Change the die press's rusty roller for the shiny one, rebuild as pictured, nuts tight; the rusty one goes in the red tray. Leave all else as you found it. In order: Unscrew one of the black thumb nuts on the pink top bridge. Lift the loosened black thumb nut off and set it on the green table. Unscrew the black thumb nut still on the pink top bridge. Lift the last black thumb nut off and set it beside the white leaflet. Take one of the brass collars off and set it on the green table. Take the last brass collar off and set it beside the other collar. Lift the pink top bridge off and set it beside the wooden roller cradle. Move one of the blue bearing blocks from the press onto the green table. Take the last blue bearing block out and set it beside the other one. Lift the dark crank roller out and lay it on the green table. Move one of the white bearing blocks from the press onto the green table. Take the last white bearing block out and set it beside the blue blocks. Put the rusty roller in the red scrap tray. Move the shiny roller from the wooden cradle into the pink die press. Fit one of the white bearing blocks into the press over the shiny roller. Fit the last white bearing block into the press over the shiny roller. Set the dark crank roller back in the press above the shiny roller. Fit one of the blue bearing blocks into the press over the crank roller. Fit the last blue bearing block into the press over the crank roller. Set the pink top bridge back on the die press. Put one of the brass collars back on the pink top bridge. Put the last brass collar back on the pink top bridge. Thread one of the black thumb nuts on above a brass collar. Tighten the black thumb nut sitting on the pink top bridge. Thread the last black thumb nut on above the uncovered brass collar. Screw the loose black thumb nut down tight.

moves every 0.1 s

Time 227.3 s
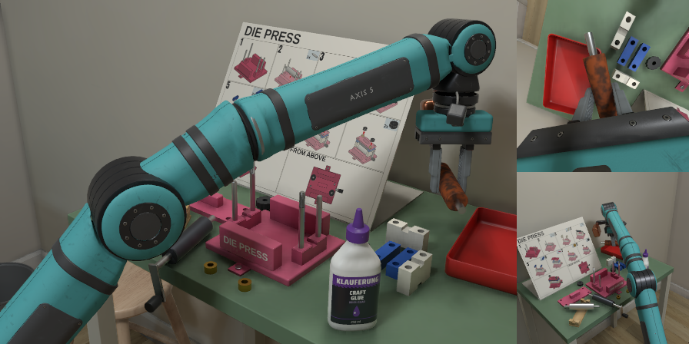C524 R577617489500599486400500503033

hold
R499498499500506500500
R499501499500514500500
R499506499500528500500
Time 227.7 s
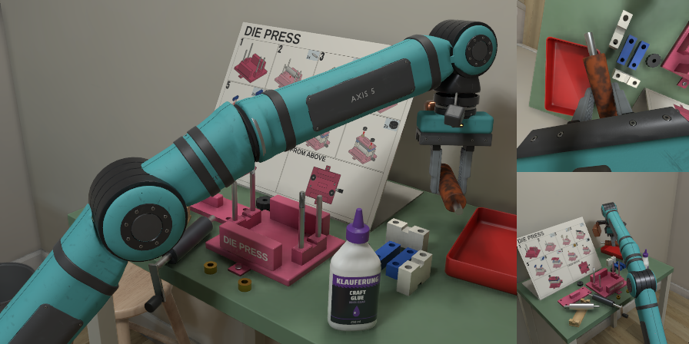C524 R577618489499599486401500511033

R499510499500540500500
R500512499500551501500
R502513498501558501500
R504512498501562501500
